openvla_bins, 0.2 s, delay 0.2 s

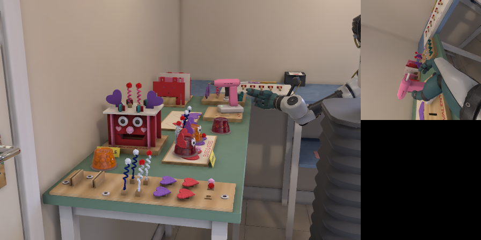R 298 -124 1660, -93 -30 23, 23 2 97, 60, tips 15 9 125, 24 84 125, 6 85 125, -10 40 66, -21 39 59. Base. Camera 434, 0 -96 -27

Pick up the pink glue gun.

122 128 130 138 130 110 161 128 128 128 128 128 128 128 128 128 128 128 128 128 128 128 128 128 128
